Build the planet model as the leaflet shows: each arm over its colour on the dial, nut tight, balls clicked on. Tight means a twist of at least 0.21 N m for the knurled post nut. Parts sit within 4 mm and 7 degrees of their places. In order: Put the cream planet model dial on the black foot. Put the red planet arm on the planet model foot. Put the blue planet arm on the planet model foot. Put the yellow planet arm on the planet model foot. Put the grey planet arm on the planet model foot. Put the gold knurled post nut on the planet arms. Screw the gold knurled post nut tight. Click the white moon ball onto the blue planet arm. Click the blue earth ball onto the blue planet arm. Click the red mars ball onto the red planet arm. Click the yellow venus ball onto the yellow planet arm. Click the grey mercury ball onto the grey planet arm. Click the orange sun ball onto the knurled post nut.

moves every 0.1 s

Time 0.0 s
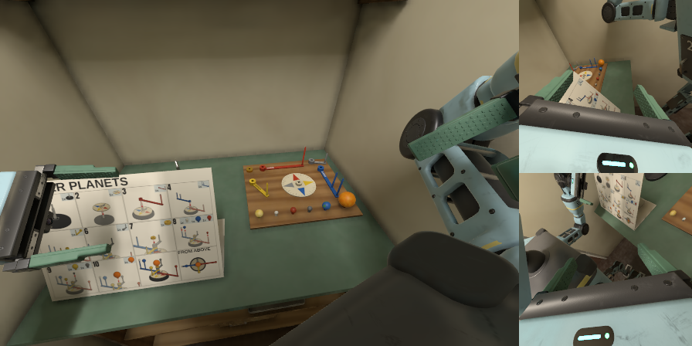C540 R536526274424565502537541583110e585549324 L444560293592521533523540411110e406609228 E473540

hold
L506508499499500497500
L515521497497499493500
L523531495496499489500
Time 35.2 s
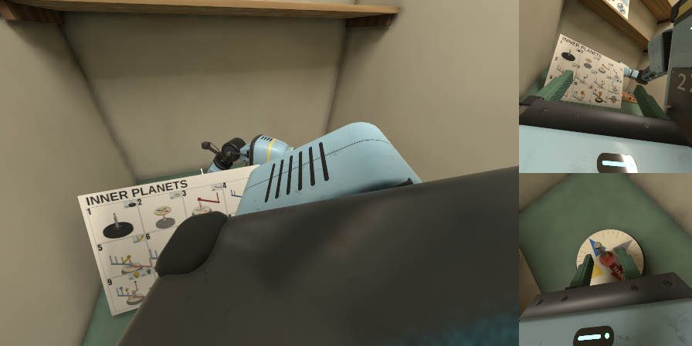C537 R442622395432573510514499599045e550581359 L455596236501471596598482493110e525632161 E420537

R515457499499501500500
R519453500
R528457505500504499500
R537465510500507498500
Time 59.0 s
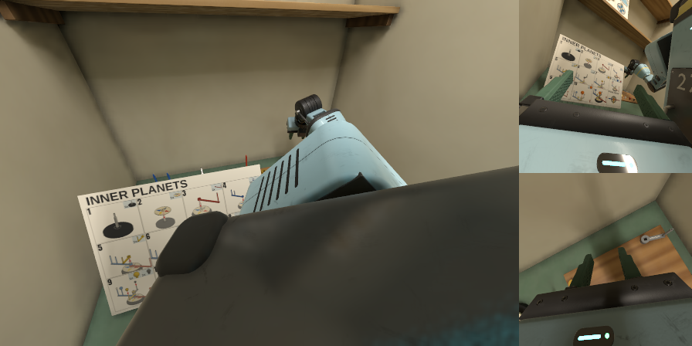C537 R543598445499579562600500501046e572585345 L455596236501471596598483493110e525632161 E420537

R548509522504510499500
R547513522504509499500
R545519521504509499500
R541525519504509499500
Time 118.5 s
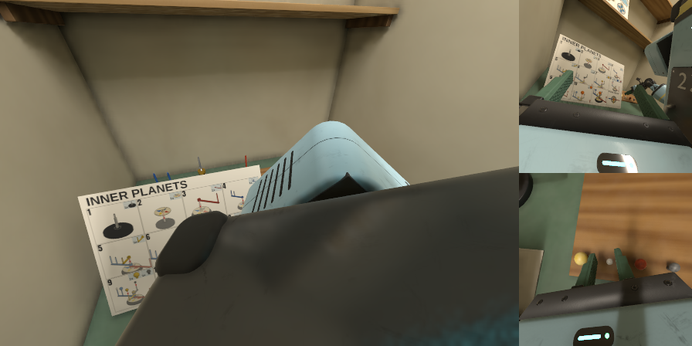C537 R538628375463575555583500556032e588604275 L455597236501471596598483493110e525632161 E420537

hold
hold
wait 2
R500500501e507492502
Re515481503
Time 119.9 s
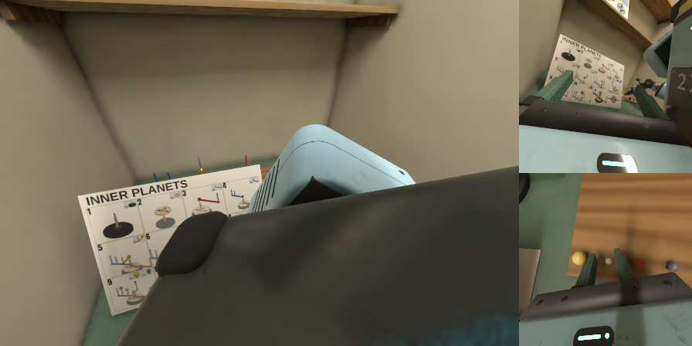C537 R539629375463575555583500556032e597590278 L455596236501471596598483493110e525632161 E420537

R502518500
R501516499
R501509499
R500503500
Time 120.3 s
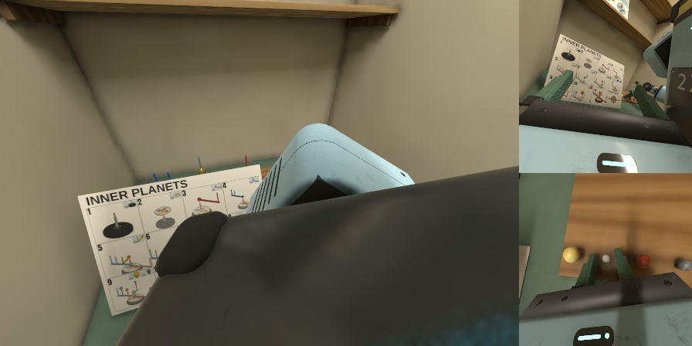C537 R539635375463575555583500556032e596593276 L455596236501471596598483493110e525632161 E420537

hold
R500500500500500500468
hold
hold
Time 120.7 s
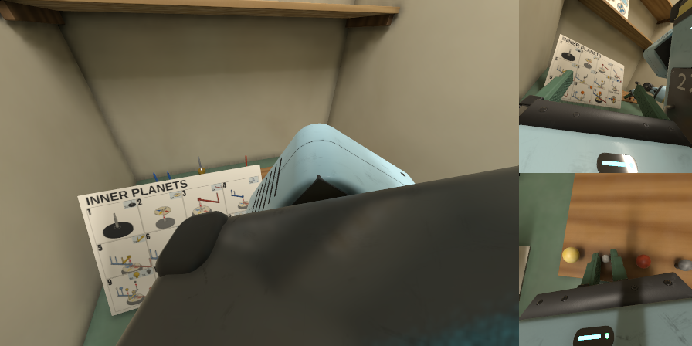C537 R539635375463575555583500556013e596593276 L455596236501471596598483493110e525632161 E420537

hold
R500498500
R500486500
R500473501e509484506
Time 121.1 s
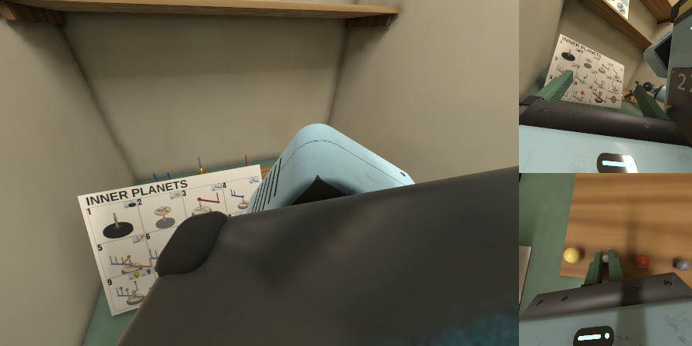C537 R539633375463575555583500556012e596592277 L455596236501471596598482493110e525632161 E420537

R497461503
R493453507500499500500
R486452513500497500500
R478457518500496501500
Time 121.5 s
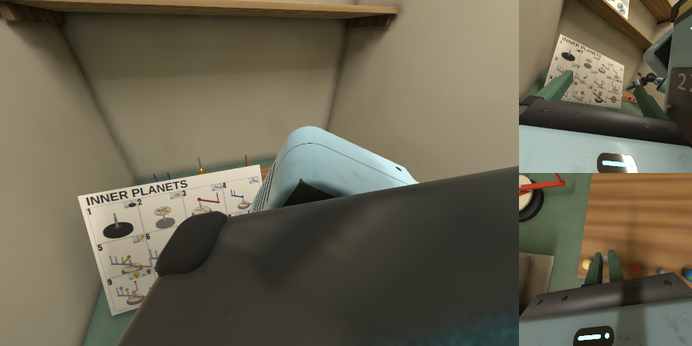C537 R536614378462575554582500557012e601583286 L455596236501471596598483493110e525632162 E420537

R470465522500495501500
R465471525500494500500
R461477527501493500500
R458483526501492500500
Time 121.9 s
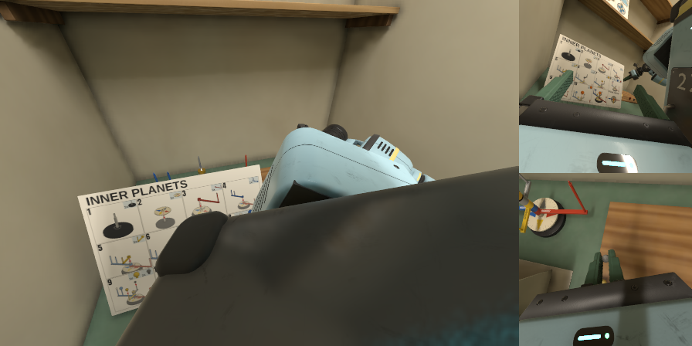C537 R521601388457575550576501565012e600577308 L455596236501471596598482493110e525632161 E420537

R455488524500492500500e482490553
R452492523500492500500e478491551
R451495520501491500500e474493547
R450497517501491500500e472494543
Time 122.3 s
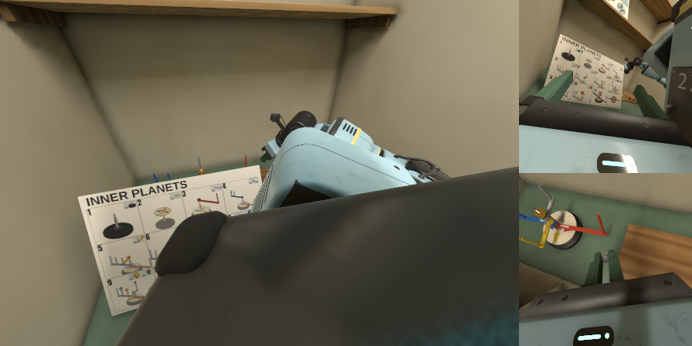C537 R501598397451576544567500574012e590574331 L455597236501471596598482493110e525632161 E420537

R449499513500491501500e471494539
R448500509500491501500e468492537
R448500506500491500500
R448500503500491500500
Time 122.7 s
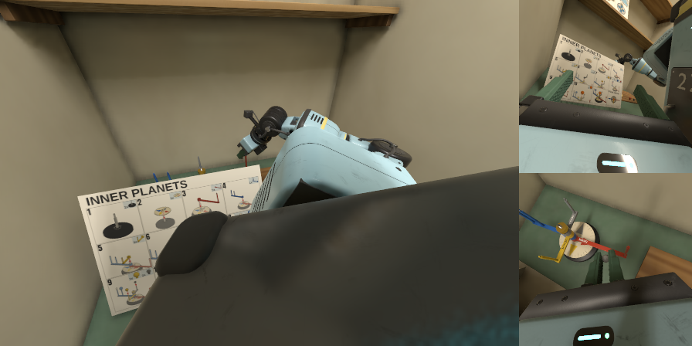C537 R478597402445575536556501583012e576570347 L455597236501471596598483493110e525632161 E420537

R448500499501491500500
R447500495501491500500
R448500491500491500500
R449500488500491501500e463483521
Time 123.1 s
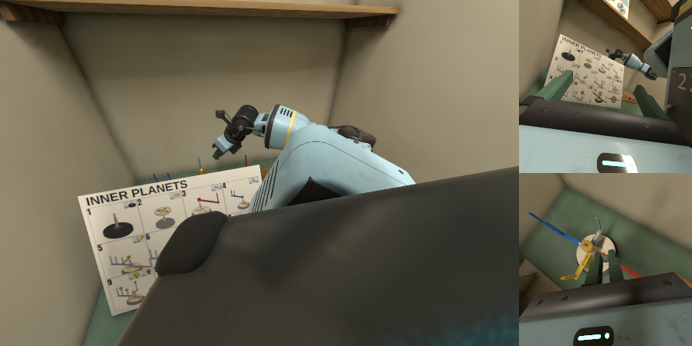C537 R455597399441576529544500590012e560566359 L455597236501471596598482493110e525632161 E420537

R450500485500491501500e464481518
R451500482500491500500
R451499479500492500500
R452500477500492500500
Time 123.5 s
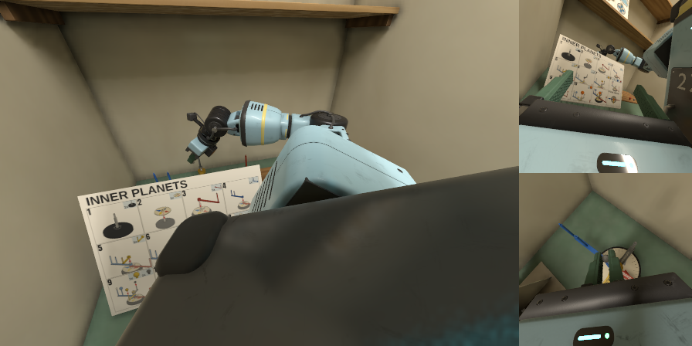C537 R433597391438576521532501595012e544558366 L455597236501471596598483493110e525632161 E420537

R454500475500492501500
R456500474500492501500
R464500477501494500500
R474499482500496500500
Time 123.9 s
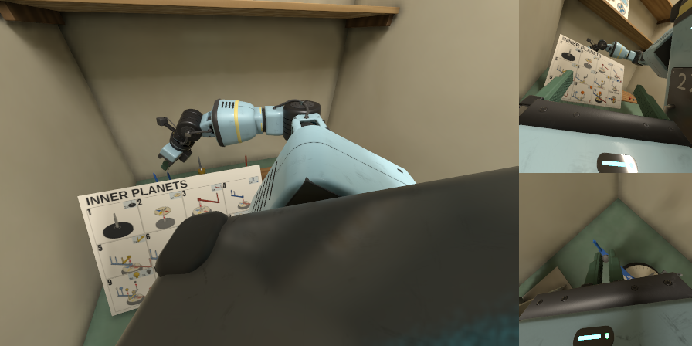C537 R415597381436575514522500598012e527551369 L455597236501471596598482493110e525632161 E420537

R487500490500497500500
hold
hold
hold
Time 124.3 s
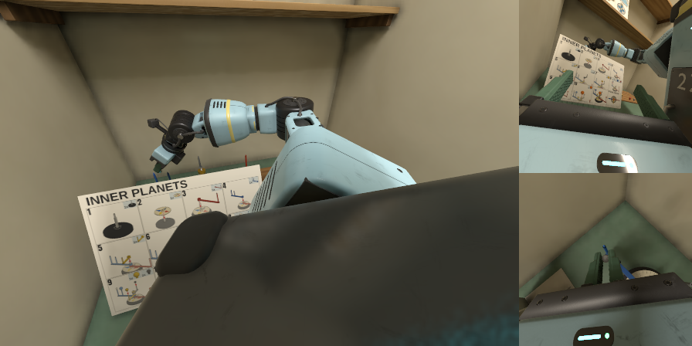C537 R411597378435575512519500598012e524550369 L455597236501471596598483493110e525632161 E420537

hold
hold
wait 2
R490502502
R481504503
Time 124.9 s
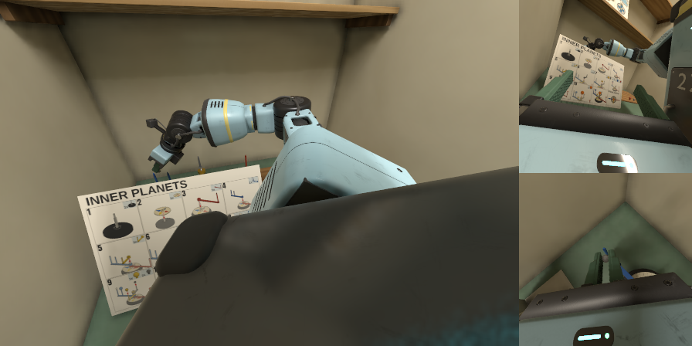C537 R408597379435575512519500598012e522549369 L455596236501471596598483493110e525632161 E420537

R480505502
R486506501
R493507501
R499508501
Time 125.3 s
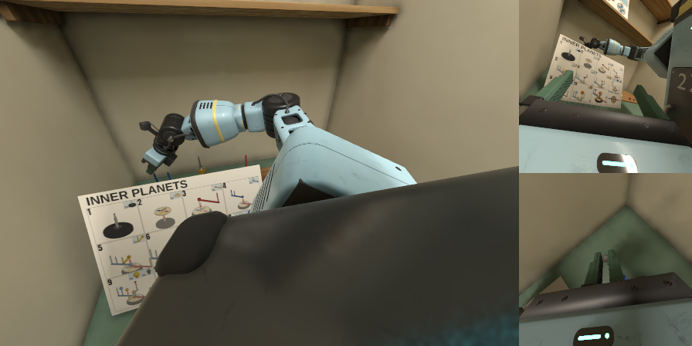C537 R403600379436575512519500598012e515547368 L455597236501471596598483493110e525632162 E420537

R500511500
R500512500
R500513500500500499500
hold
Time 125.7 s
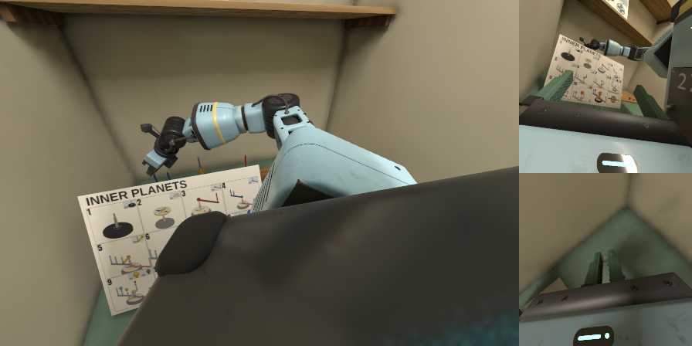C537 R403601379434574513519500598012e515548369 L455597236502471596598483493110e525632162 E420537

hold
R500508500
R500505500
R500501500
R500498500
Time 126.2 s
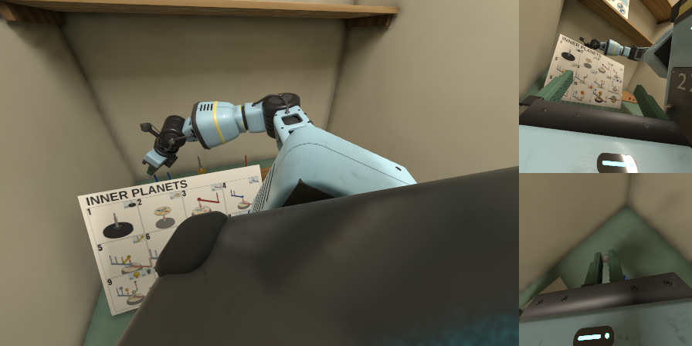C537 R404600379435575513519500598012e516548368 L455597236501471596598482493110e525632161 E420537

R499497500
hold
hold
R499498500
R499499500500500501520
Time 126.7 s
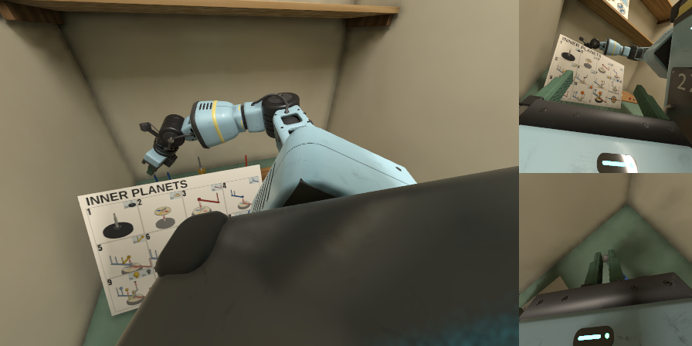C537 R404600379436576512519500598012e515547368 L455596236501471596598483493110e525632161 E420537

hold
hold
hold
R503500500
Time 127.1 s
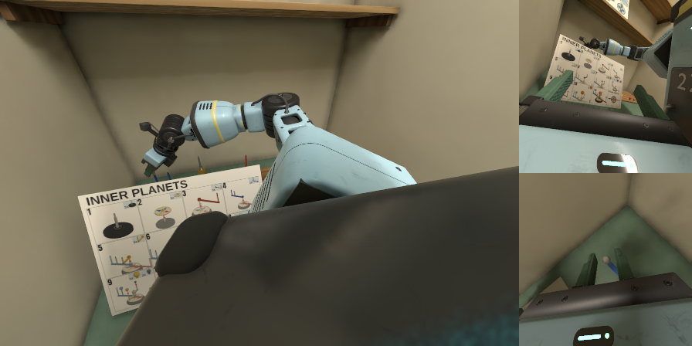C537 R403600379435575512519501598032e515547368 L455596236501471596598483493110e525632161 E420537

R515492498500501500500
R528484497500502500500
R541485502500505500500
R550490507500508500516
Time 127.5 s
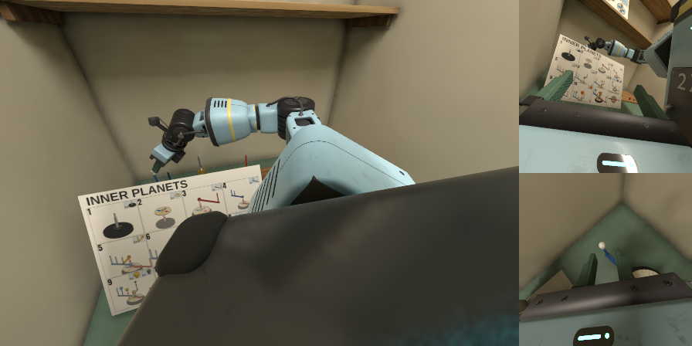C537 R414595379436575515523500597032e527551369 L455597236502471596598483493110e525632162 E420537

R553494510500510500500e549521495
R554496511499511500500
R555498512499512499500
R555499511500512499500
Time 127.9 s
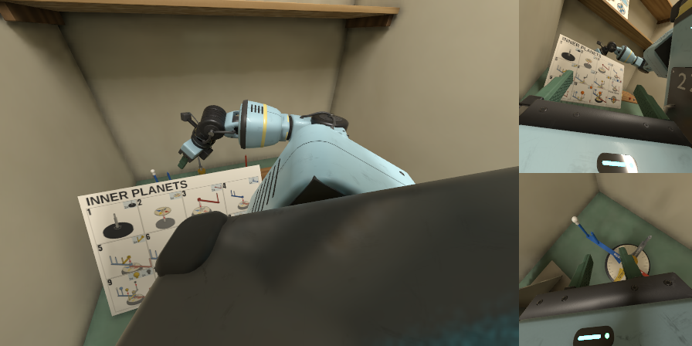C537 R438593384439575525538501592048e548561364 L455597236502471596598483493110e525632161 E420537

R555500511500512499500e544520480
R555499510500513500500e543517477
R556500509500513500500e539514475
R556501509500513499500
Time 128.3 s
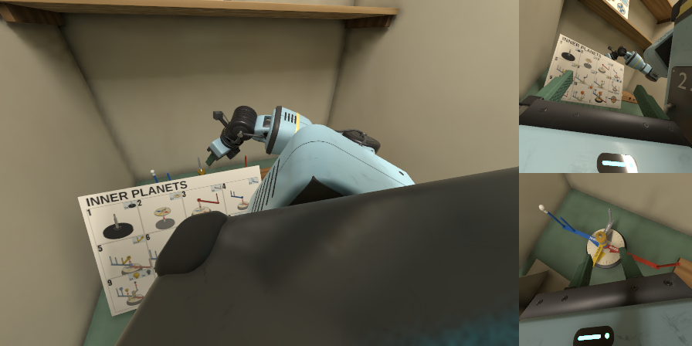C537 R462593388444575536555500584048e567569355 L455597236501471596598482493110e525632161 E420537

R556500508500512499500
R556499507500512500500
R556500506500513500500e532510466
R556500505500513500500e530506465
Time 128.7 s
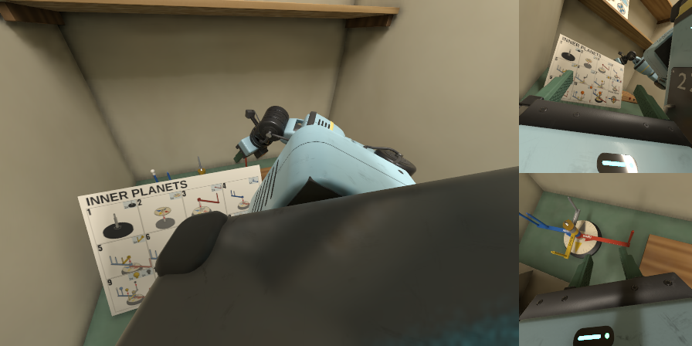C537 R486593392452575546570500572048e582575340 L455597236502471596598483493110e525632161 E420537

R556500504499512499500
R556500503499512499500
R556500502500513500500
R556500501500513500500
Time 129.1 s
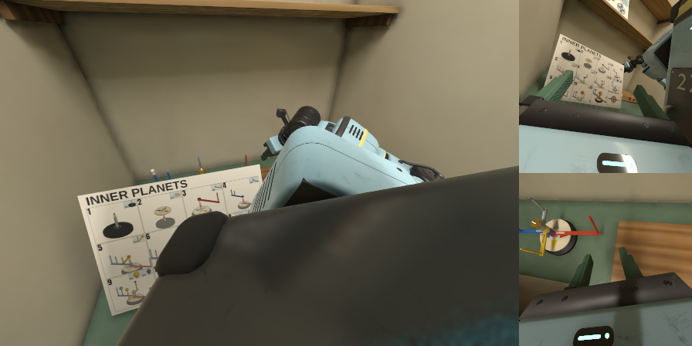C537 R511593393462575554582501557048e593578324 L455596236502471596598483493110e525632161 E420537

R556500500500512500500
R556501500500512499500e516501461
R556503499500513499500e514498462
R556504498500513500500e510501463
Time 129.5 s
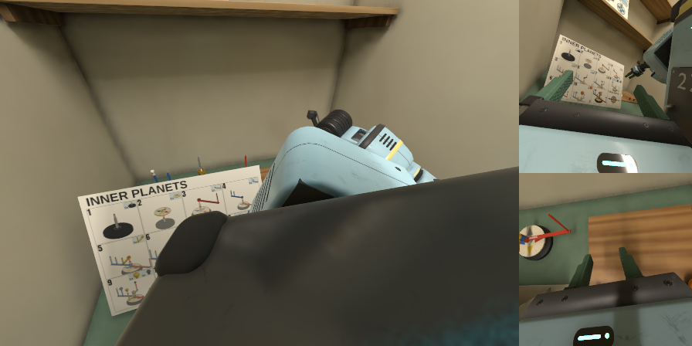C537 R535594394473575560591500541048e599579307 L455597236501471596598483493110e525632161 E420536

R556506496500512500500
R556508495500512500500
R554513495500512500500
R552518494500512499500
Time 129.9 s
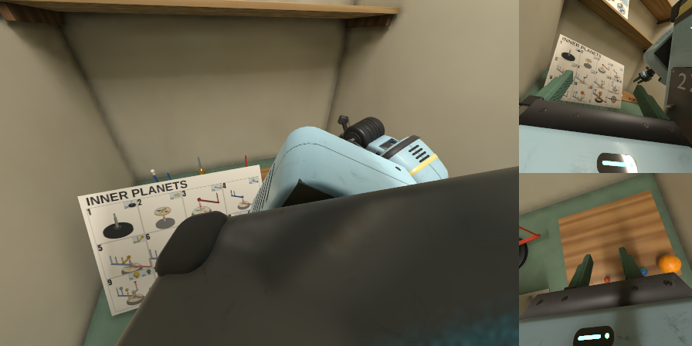C537 R559597392484575564597501524048e602581291 L455597236501471596598483493110e525632161 E420537

R549524493500511499500
R545530494500510500500
R536539495500508500500
R525545495500505499500
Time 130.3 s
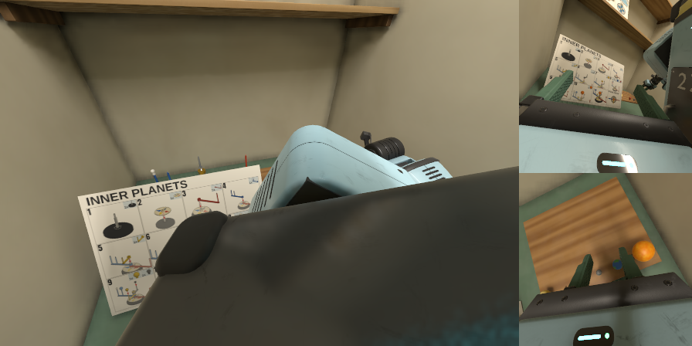C537 R579611390494575566600501509048e599587280 L455597236501471596598483493110e525632161 E420537

R513542497500503499500
R505532498
R501518499
R500506500
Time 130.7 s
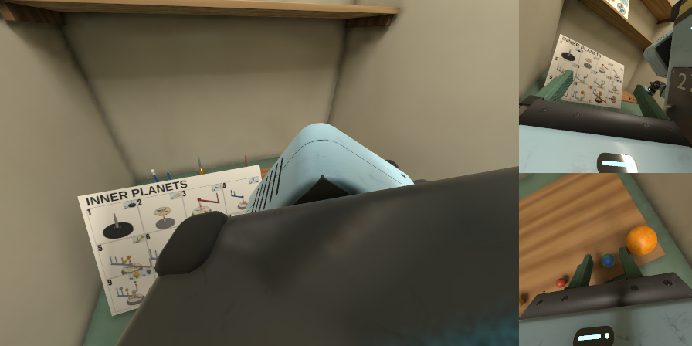C537 R582624389496575566600500506048e596593277 L455597236501471596598483493110e525632161 E420537

hold
hold
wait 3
R501499500
hold
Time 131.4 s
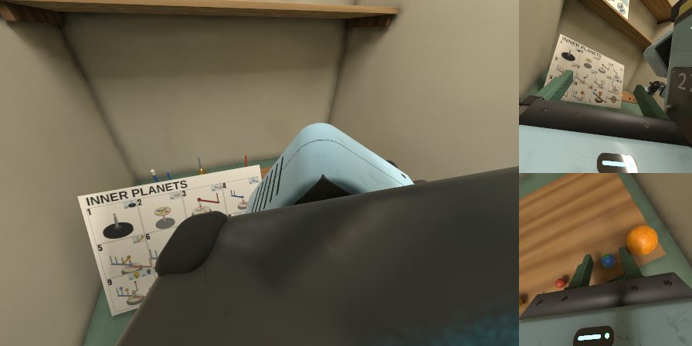C537 R582624389496575566600500506048e596593277 L455597236501471596598483493110e525632161 E420537

hold
hold
R499511500
R499522500
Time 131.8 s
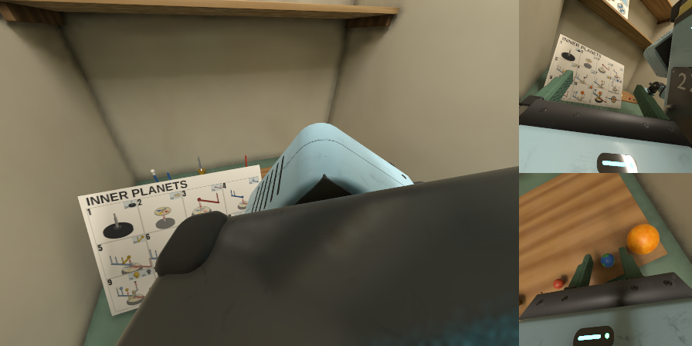C537 R582628389496575566600500506048e595594277 L455597236501471596598483493110e525632161 E420537

R500525501
R500521501e492512500
R500513500e495508500
Re498503500
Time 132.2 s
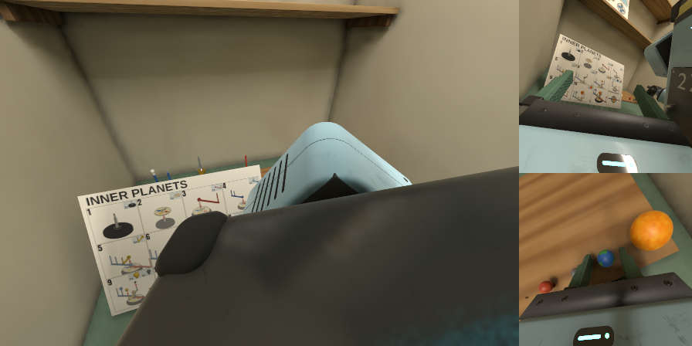C537 R583635390496575566600500506048e593598276 L455597236501471596598482493110e525632161 E420537

hold
R500499500500500501460
R500500500500500500460
R500500500500500500460
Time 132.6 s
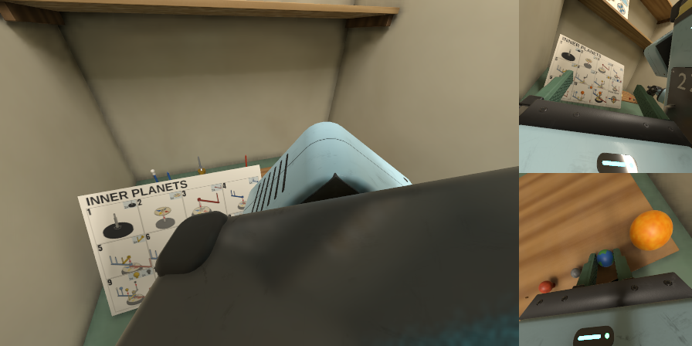C537 R582635390496575566600500506028e592598276 L455597236501471596598483493110e525632161 E420537

R499500500500500500471
R500498500
R500486500
R499471501
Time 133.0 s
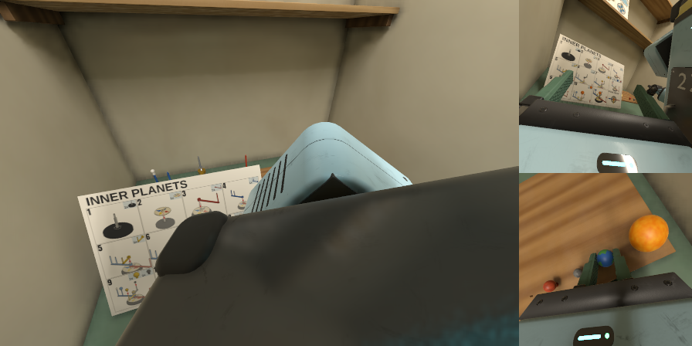C537 R582631390496575566600500506027e593597276 L455597236501471596598483493110e525632161 E420537

R496457501500499500500
R491450502500498500500
R480452504500495500500
R469456505500493501500
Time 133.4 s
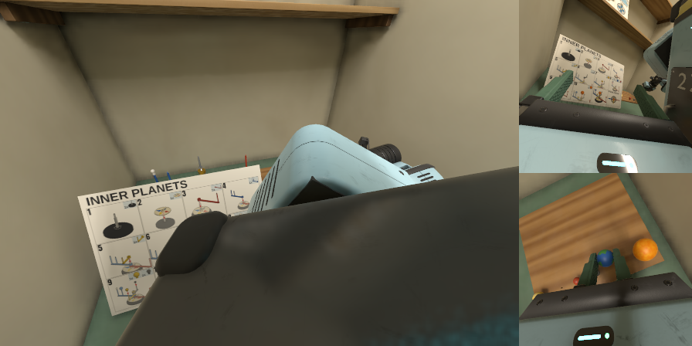C537 R576610390492575566599500511027e599588280 L455597236501471596598483493110e525632161 E420537

R460464505500491501500
R454471506500489500500
R449479506500488500500
R446484505500487500500
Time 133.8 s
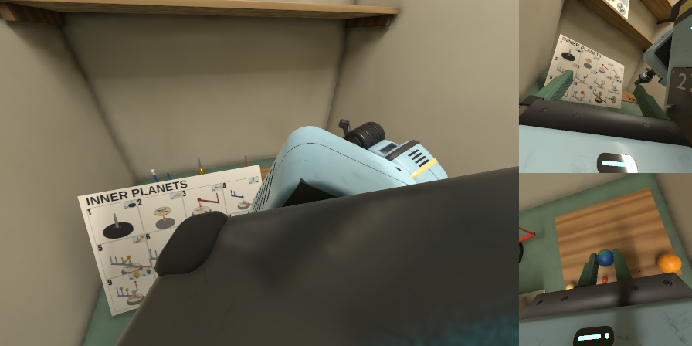C537 R555599392481575563596500528027e601582291 L455597236501471596598483493110e525632161 E420537

R445489504500487500500
R444492503500487500500
R443496502500487501500
R443498501500487501500
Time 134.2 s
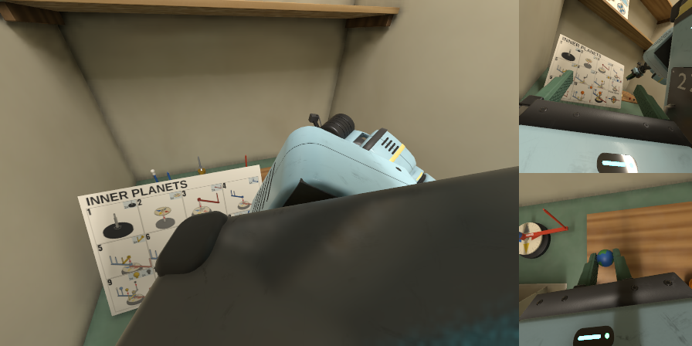C537 R531596393469575559589500546027e599580306 L455597236501471596598483493110e525632161 E420537

R444499500500487500500
R444500499500486500500
R443500499500486500500
R443500498500487500500
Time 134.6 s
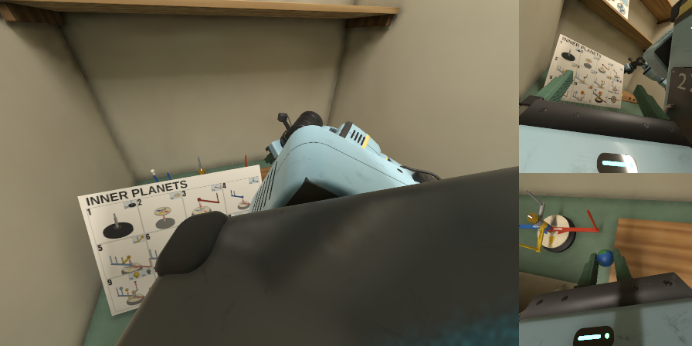C537 R506595392459575551578500563027e592579323 L455597236501471596598483493110e525632161 E420537

R443500496500487501500
R444500496500487501500
R445500495500487500500
R444500494500486500500e471487536
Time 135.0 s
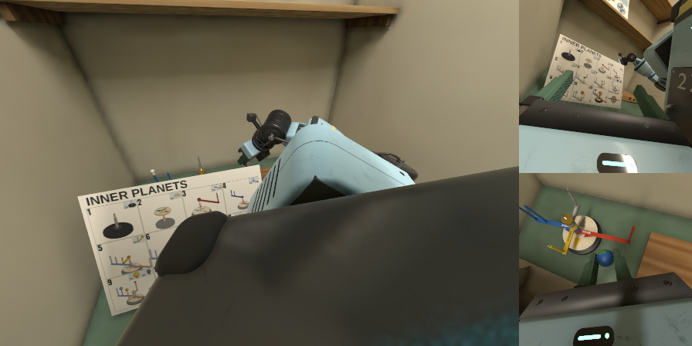C537 R481595390449575542564500577027e581577340 L455597236501471596598483493110e525632161 E420537

R444500493500486500500
R445500492500487500500
R445500491500487501500
R445501491500487501500
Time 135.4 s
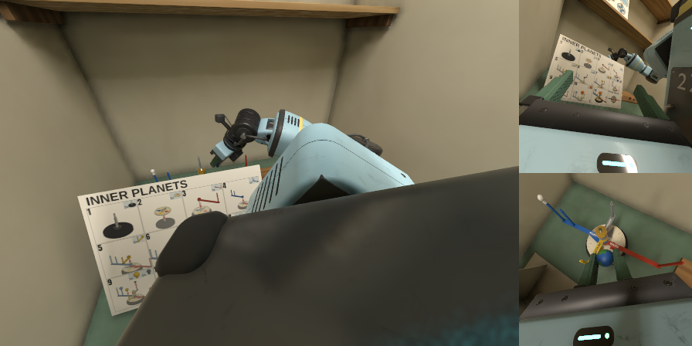C537 R457595386442575530547500588027e566571354 L455596236501471596598483493110e525632161 E420537

R445501490500487500500e462480525
R446501489500487500500e458475523
R447503488500487500500
R449505488500487501500
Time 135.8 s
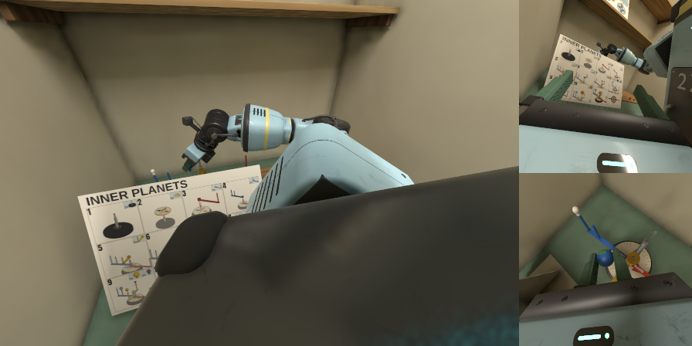C537 R434596381437576519528500596027e548561365 L455597236501471596598482493110e525632161 E420537

R458506490500489501500
R470507493500493500500
R485505496500496500500
hold
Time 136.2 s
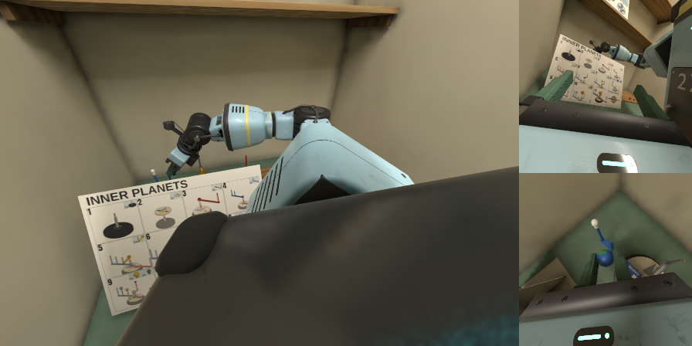C537 R423599378436576512519500598027e536555368 L455597236501471596598482493110e525632161 E420537

hold
hold
hold
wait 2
R492500505
